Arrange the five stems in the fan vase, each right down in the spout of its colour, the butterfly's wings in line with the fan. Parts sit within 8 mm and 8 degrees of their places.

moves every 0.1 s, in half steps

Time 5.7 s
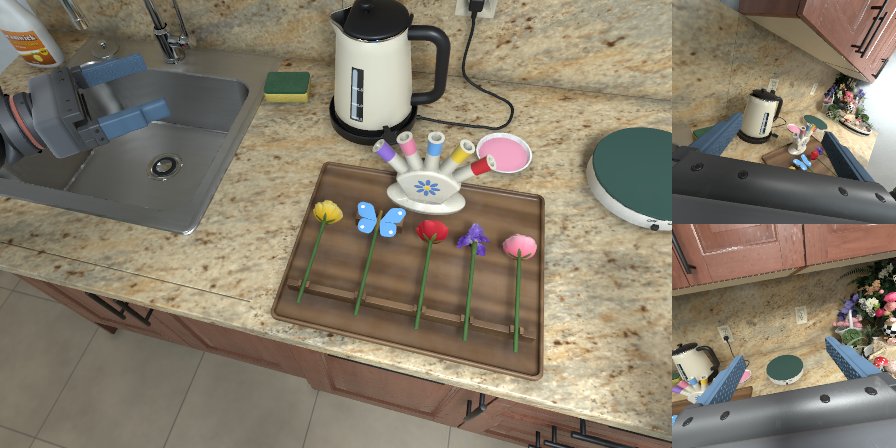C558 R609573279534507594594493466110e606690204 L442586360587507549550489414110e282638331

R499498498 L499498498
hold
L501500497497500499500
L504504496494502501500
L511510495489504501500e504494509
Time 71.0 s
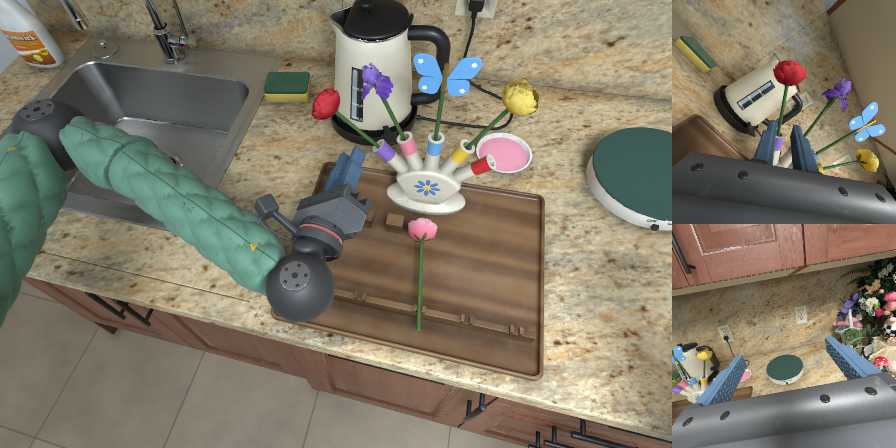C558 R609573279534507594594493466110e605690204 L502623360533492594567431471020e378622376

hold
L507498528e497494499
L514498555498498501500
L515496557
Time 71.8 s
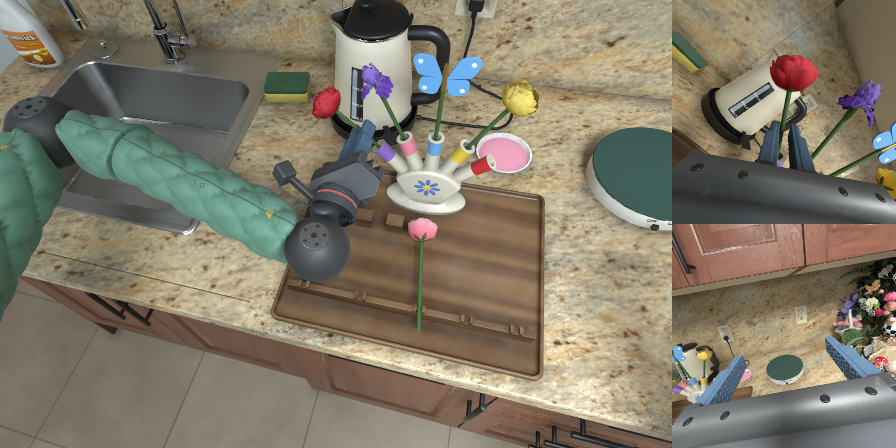C558 R609573279534507594594493466110e606690204 L507623373532493594567432472014e376621376

hold
L497496499499500498497
hold
L497498499500500500497
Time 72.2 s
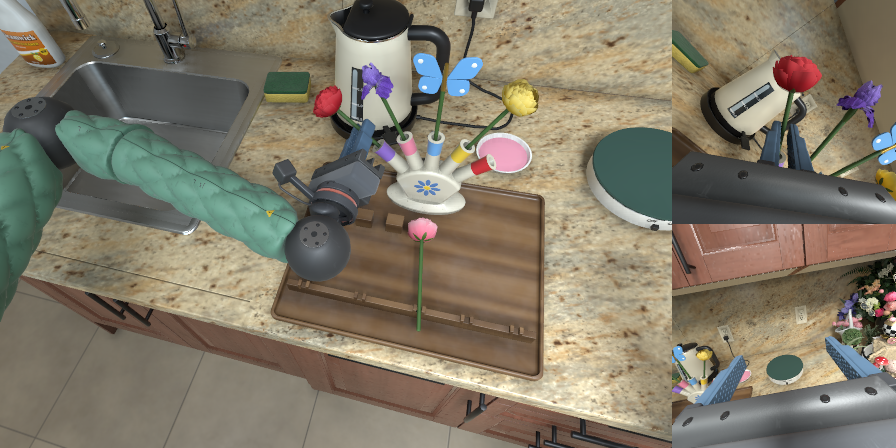C558 R609573279534507594594493466110e606690204 L507623373532493594567431472006e376621376

hold
L498498496502500499497
hold
hold
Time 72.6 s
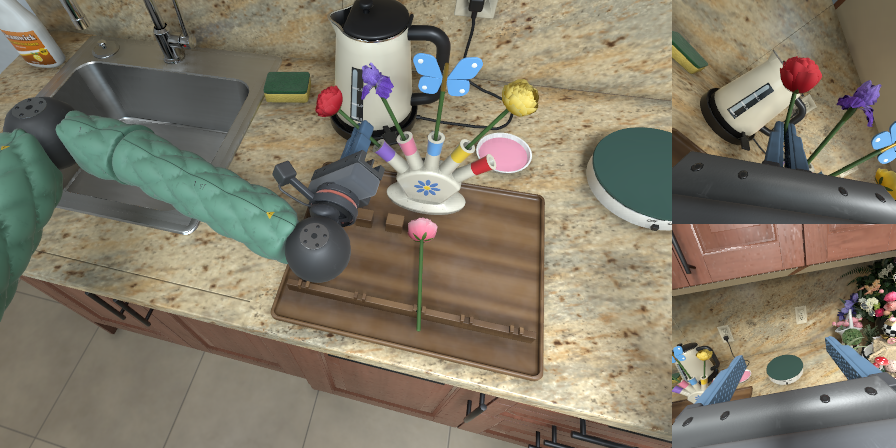C558 R609573279534507594594493466110e606690204 L507623373532492594567431472004e376621376

hold
L494492501
L486484503500502500508
L475472504
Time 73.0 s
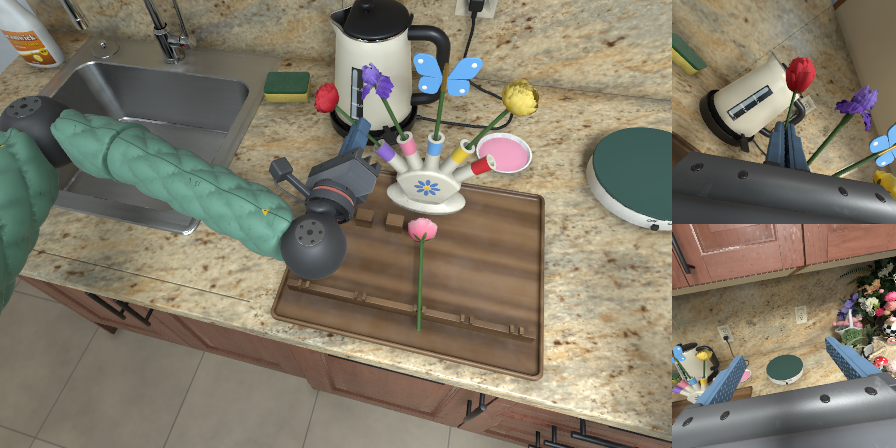C558 R610573279534507594594493466110e606690204 L505621374533493594567431471002e374621376

L465464506500500500500e470480497
L460456509e461474497
L457454508
L459458507
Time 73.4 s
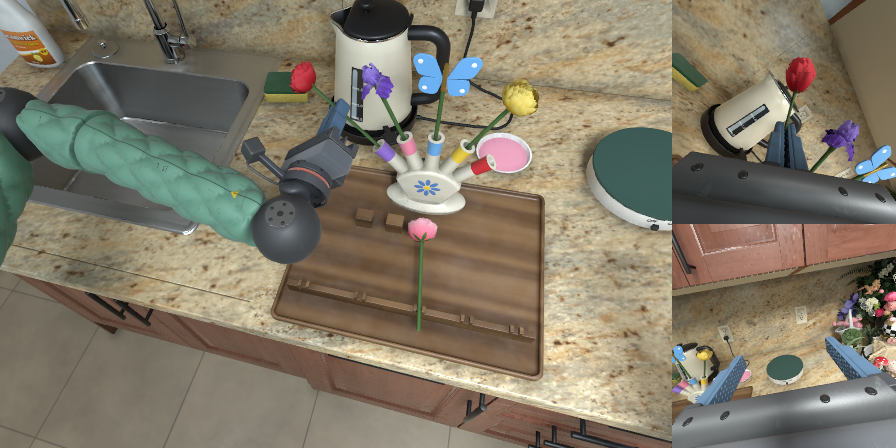C558 R609573279534507594594493466110e606690204 L497612376533493594567431471003e365615375

L464462505
L476474488501500502500
L485484470501500506500
L496490448504502516500
